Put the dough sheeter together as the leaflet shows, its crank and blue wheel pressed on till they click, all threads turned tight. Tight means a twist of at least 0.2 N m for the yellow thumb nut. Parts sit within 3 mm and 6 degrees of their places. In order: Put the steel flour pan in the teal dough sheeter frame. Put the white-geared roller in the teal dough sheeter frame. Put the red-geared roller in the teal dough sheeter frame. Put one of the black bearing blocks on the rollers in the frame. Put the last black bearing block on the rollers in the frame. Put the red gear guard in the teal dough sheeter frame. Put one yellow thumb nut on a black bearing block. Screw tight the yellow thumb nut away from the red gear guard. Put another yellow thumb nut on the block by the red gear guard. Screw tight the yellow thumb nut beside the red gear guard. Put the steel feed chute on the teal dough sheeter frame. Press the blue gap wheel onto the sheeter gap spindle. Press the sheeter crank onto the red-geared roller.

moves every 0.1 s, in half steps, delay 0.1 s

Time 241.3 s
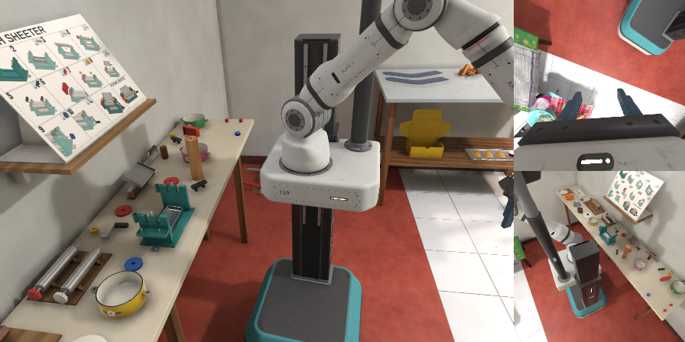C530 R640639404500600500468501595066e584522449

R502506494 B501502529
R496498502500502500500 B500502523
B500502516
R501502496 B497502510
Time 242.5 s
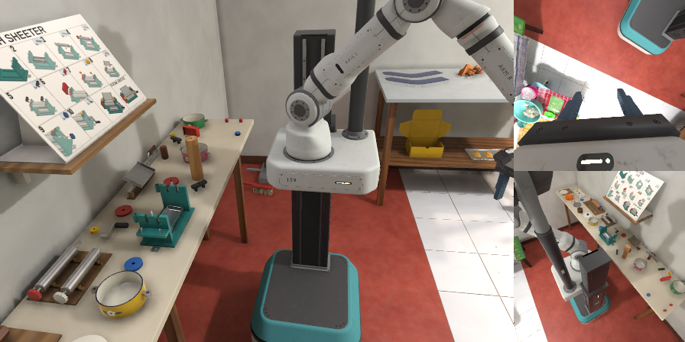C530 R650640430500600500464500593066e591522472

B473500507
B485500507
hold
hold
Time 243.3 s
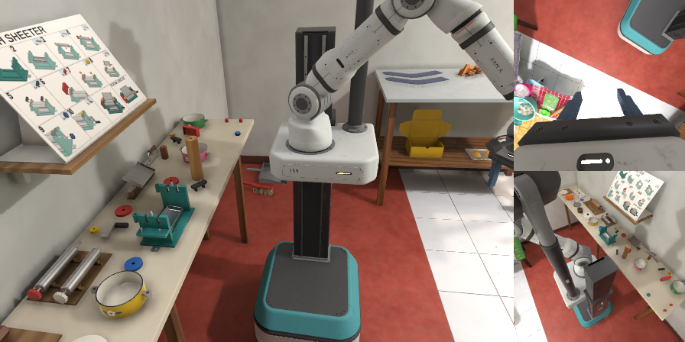C530 R653640442500600500463500593066e594522484

R498500499
hold
hold
hold
R487500500500498500475 B500500500
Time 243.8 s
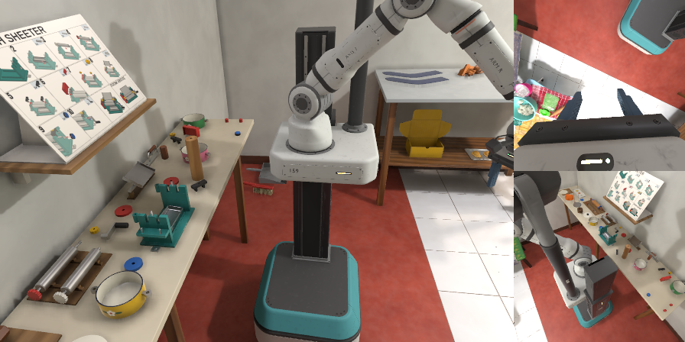C530 R653640442500600500463500593066e594522484

R470502499
R440504495500494503500
R413508494502490504500
R384510491501488506500
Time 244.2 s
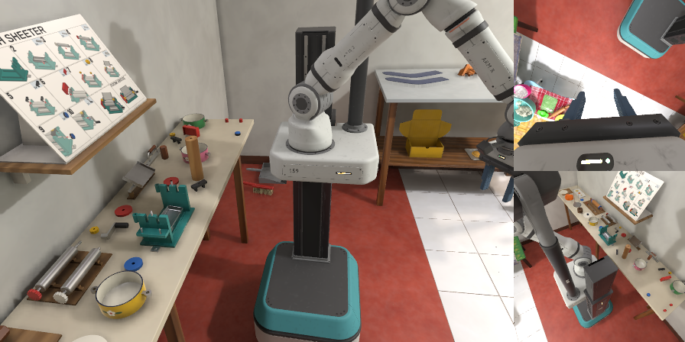C530 R645641441499600500461500592048e591520483

R363512492502486507500
R353512492502484507500
R351512491502484507500
R349512489502486507500
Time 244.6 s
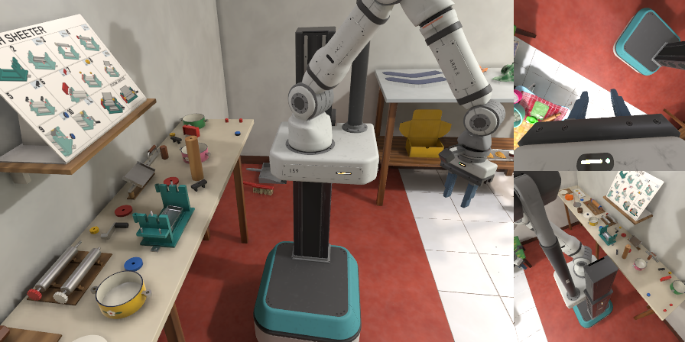C530 R614644440495600501450496587041e576512482

R348512491502486507500
R348512491504484508500
R348512491502484510500
R349512489502484510500
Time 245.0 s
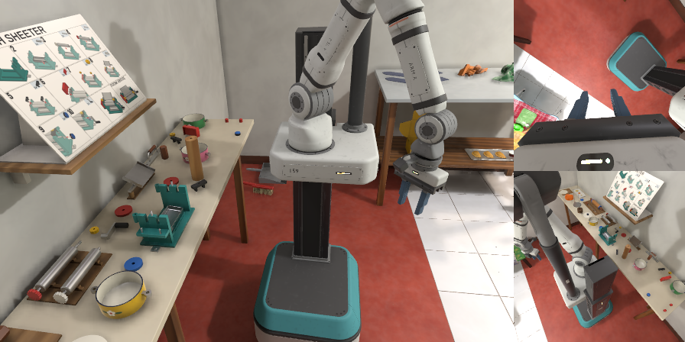C530 R584646438490599502442492581041e564509479

R349512489502484507500
R348512488504484508500
R348512488504484508500
R349512489504484508500
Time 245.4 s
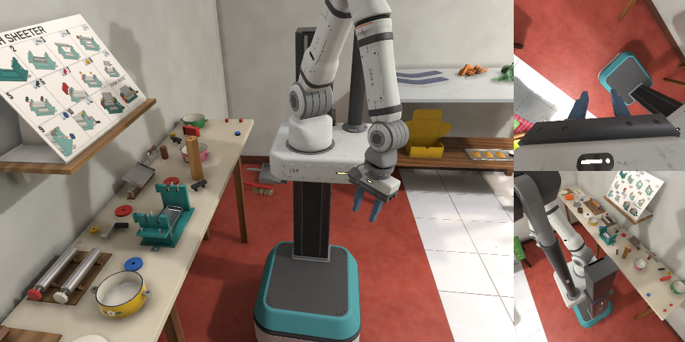C530 R558648436486599503435488575041e554508477

R349512489502484507500
R348512488504484508500
R348512488504486508500
R348512485504486508500
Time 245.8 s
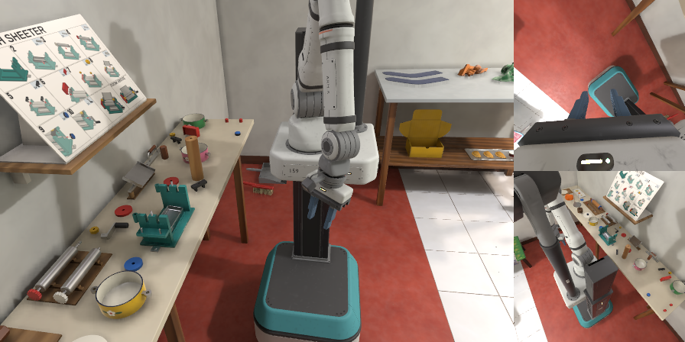C530 R524651434481598504427483566041e536509471

R346512487504484508500
R346512487504484508500
R348510488505484509500
R346510487505484509500
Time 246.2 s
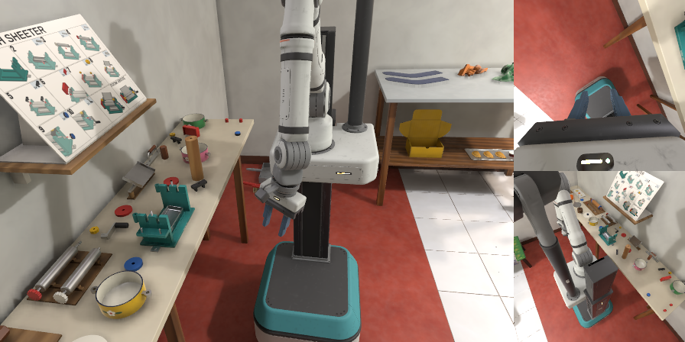C530 R498653433477597505422479559041e524511469

R346510487505484509500
R346512487505486507500
R346512487505486507500
R345512486507486508500
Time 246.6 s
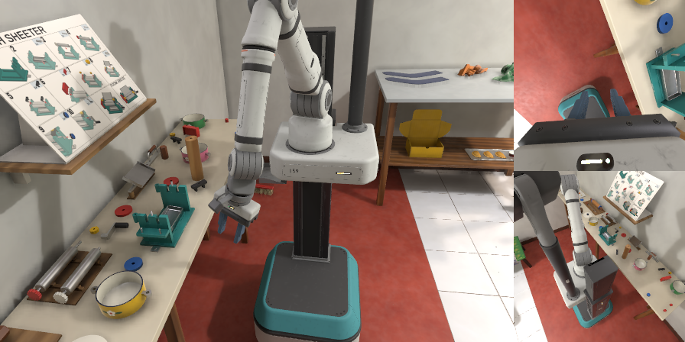C530 R464656431472596506417473548041e504518467

R345510486505484509500
R346510487507484508500
R346510487505484507500
R345512486505486507500
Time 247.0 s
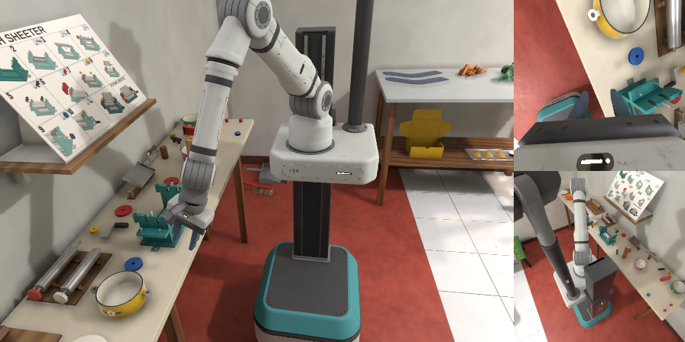C530 R438658429468595507413468539041e493525466

R345512486507486508500
R346512487507486508500
R346512487507486508500
R354510487507486508500
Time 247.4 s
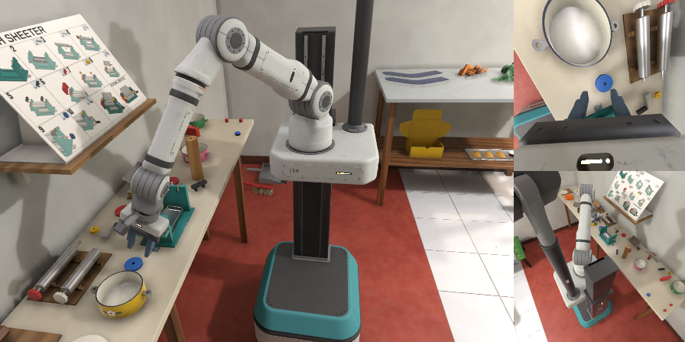C530 R404661427463593508411463527041e475540466

R366510487505486507500
R388508489505488507500
R412506491503492505500
R439504492502494504500
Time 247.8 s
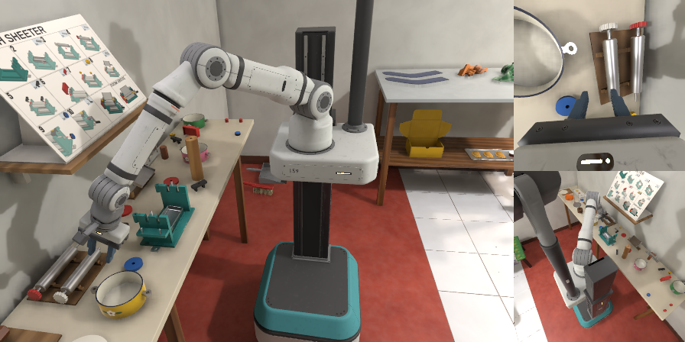C530 R381663425460591508411459519041e465554466

R463502496
R481500498
hold
hold
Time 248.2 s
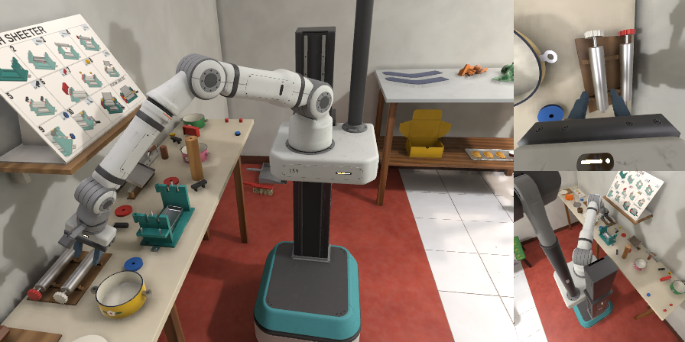C530 R376663425459591508411458517041e463558466

hold
hold
R494508501502498501500
R489518501
R482532503501496498500
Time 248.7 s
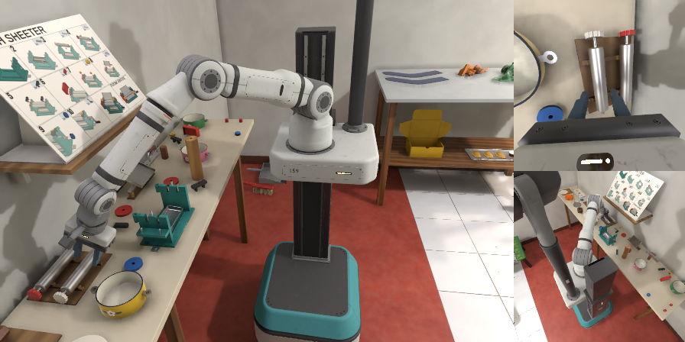C530 R375665425458590508411457516041e462559466

R478538502
R482536503500498500500
R489524501
R494510501
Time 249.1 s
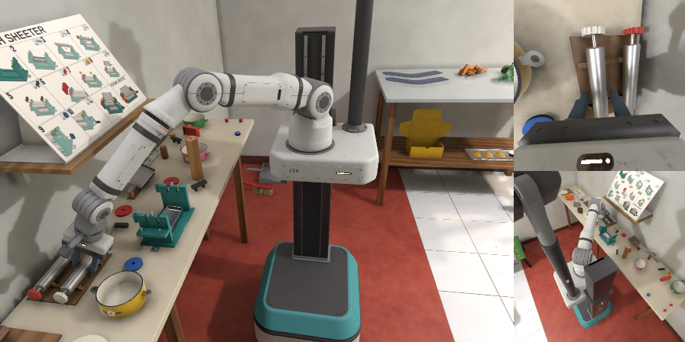C530 R372671425459591508411458515041e460565466

hold
hold
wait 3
R500500500500500500477
hold
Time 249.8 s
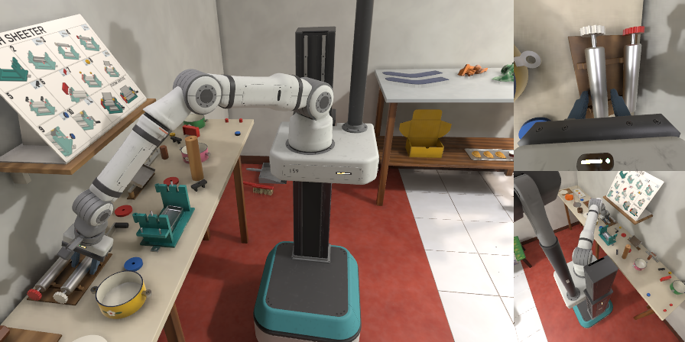C530 R371672425458591507411458515041e459567466

hold
hold
hold
hold
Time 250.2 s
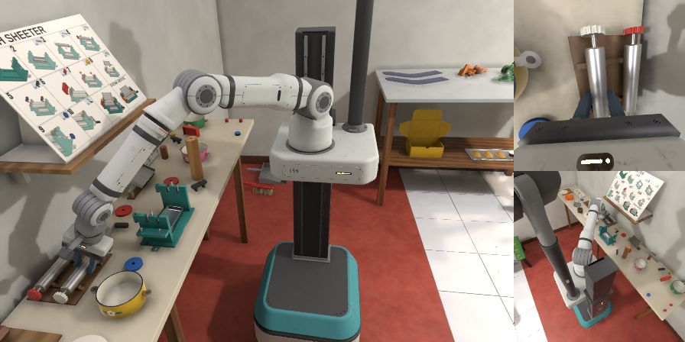C530 R371672425458591508411458515029e459567466

R502492501
R502482501
R503464503
R508450506500500503500
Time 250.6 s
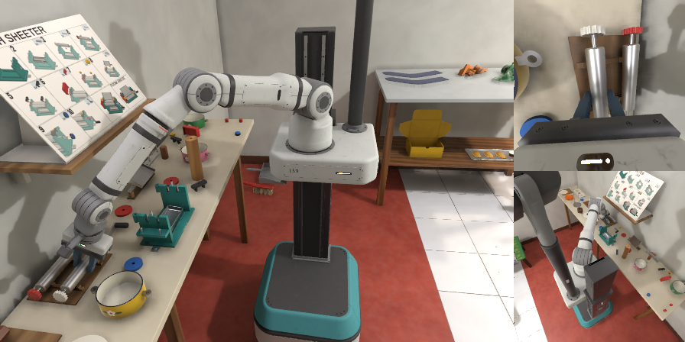C530 R371670425458591508411458515029e459566466

R517444517501500508500
R533454532503500515500
R549462547503498515500
R560464559503498513500
